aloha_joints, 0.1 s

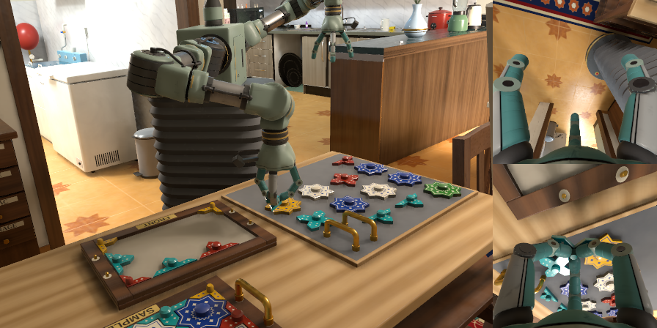R joints 69 99 -85 110 -118 88 79, 283 -560 61, 0 0 -100, 6 100 0, 9, tips 0 -14 132, 11 5 131, -10 6 131. L joints 118 50 -95 112 -109 122 -69, 420 242 299, 0 0 -100, 0 -100 0, 142, tips 0 82 147, 71 -41 147, -71 -41 147. Torso joints 338. Base. Camera 395 -1505 507, -18 92 -34, 98 17 -6
[2.064, 0.866, -1.653, 1.954, -1.900, 2.134, -1.199, 1.00, 0.000, 0.082, 0.147, 0.071, -0.041, 0.147, -0.071, -0.041, 0.147, 1.208, 1.736, -1.483, 1.922, -2.061, 1.542, 1.374, 0.06, 0.000, -0.014, 0.132, 0.011, 0.005, 0.131, -0.010, 0.006, 0.131, 0.338, 0.000, 0.000, 0.000]

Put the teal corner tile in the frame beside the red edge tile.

[2.060, 0.867, -1.653, 1.957, -1.902, 2.130, -1.196, 1.00, 0.000, 0.082, 0.147, 0.071, -0.041, 0.147, -0.071, -0.041, 0.147, 1.239, 1.807, -1.565, 1.713, -1.969, 1.474, 1.386, 0.00, 0.000, -0.011, 0.129, 0.006, 0.001, 0.128, -0.006, 0.003, 0.128, 0.340, 0.000, 0.000, 0.000]
